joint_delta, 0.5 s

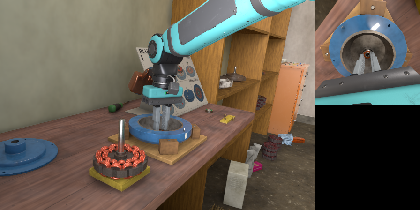R joints 26 -3 115 0 68 0, 547 -242 47, 0 0 -100, 45 89 0, 18. Camera 182 353 297, 52 -81 -26, -83 -55 7

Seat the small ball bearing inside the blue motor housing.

R500505511500484500500
